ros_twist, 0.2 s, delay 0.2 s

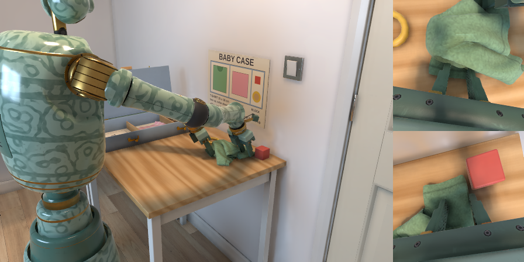R 702 -253 22, 42 -3 -90, -9 -100 -1, 40. L 593 -143 21, 42 -21 -88, -45 -89 0, 30. Base. Camera -266 -1053 592, 61 71 -36, 76 -65 0

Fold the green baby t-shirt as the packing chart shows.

right_twist: {linear: {x: -0.001, y: 0.002, z: -0.001}, angular: {x: 0.00, y: 0.00, z: 0.00}}
right_gripper: {position: 0.040}
left_twist: {linear: {x: 0.002, y: 0.001, z: -0.002}, angular: {x: 0.00, y: 0.00, z: 0.00}}
left_gripper: {position: 0.030}
cmd_vel: {linear: {x: 0.000, y: 0.000}, angular: {z: 0.00}}
